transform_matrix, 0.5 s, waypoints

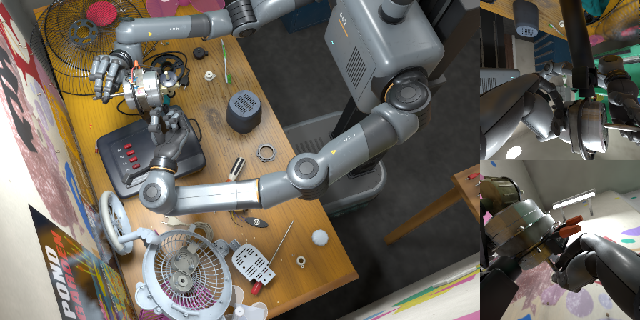R 758 -36 397, 48 88 4, 2 -5 100, 1, tips 17 36 123, 24 53 124, 6 53 124, -14 43 56. L 640 16 378, -3 -82 57, 71 39 59, 0, tips 17 -38 107, 24 -50 109, 6 -45 65, -13 -43 58. Base. Camera 675 587 1384, -16 -35 -93, -94 33 4
right matrix: -0.879 0.016 0.477 0.758 0.476 -0.049 0.878 -0.036 0.037 0.999 0.035 0.397; gripper: 0.001; thumb: 0.017 0.036 0.123; index: 0.024 0.053 0.124; middle: 0.006 0.053 0.124; ring: -0.014 0.043 0.056
left matrix: 0.707 0.706 -0.033 0.640 -0.425 0.388 -0.818 0.016 -0.565 0.592 0.574 0.378; gripper: 0.000; thumb: 0.017 -0.038 0.107; index: 0.024 -0.050 0.109; middle: 0.006 -0.045 0.065; ring: -0.013 -0.043 0.058
base: 0.000 0.000 0.000

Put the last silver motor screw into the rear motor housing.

right matrix: -0.880 0.019 0.475 0.757 0.473 -0.050 0.879 -0.037 0.040 0.999 0.035 0.398; gripper: 0.000; thumb: 0.021 0.068 0.108; index: 0.023 0.043 0.119; middle: 0.006 0.039 0.117; ring: -0.013 0.043 0.056
left matrix: 0.716 0.698 -0.034 0.645 -0.421 0.393 -0.817 0.014 -0.557 0.599 0.575 0.378; thumb: 0.018 -0.040 0.106; index: 0.024 -0.047 0.106; middle: 0.006 -0.044 0.068; ring: -0.013 -0.041 0.060
base: 0.000 0.000 -0.001
